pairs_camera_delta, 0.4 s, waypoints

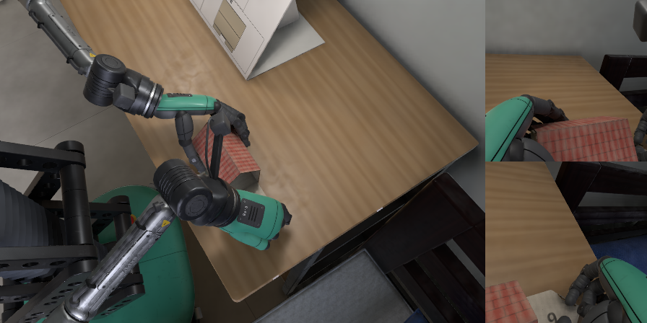R 24 91 672, -4 23 97, 97 26 -2, 5, tips 18 33 106, 18 61 108, 6 43 74, -10 40 66, -21 39 59. L -37 -16 686, 44 82 36, -85 51 -11, 71, tips 16 -4 125, 21 -91 125, 5 -90 125, -12 -85 122, -27 -90 109. Base. Camera 659, -3 -42 -91

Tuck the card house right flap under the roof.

R: position x=+18 y=+4 z=-2 rotation rx=-1.3 ry=+4.4 rz=-2.0 grip=+1 thumb thumb_x=+0 thumb_y=+0 thumb_z=+0 index index_x=+0 index_y=+0 index_z=+0 middle middle_x=+0 middle_y=+0 middle_z=+0 ring ring_x=+0 ring_y=+0 ring_z=+0 little little_x=+0 little_y=+0 little_z=+0 | L: position x=+0 y=+2 z=+4 rotation rx=+0.1 ry=-0.3 rz=+0.0 grip=-15 thumb thumb_x=-2 thumb_y=-13 thumb_z=+0 index index_x=-1 index_y=+9 index_z=+0 middle middle_x=-1 middle_y=+3 middle_z=+0 ring ring_x=+0 ring_y=+1 ring_z=+0 little little_x=+1 little_y=-1 little_z=+0 | base forward=+0 left=+0 turn_left=+0.0
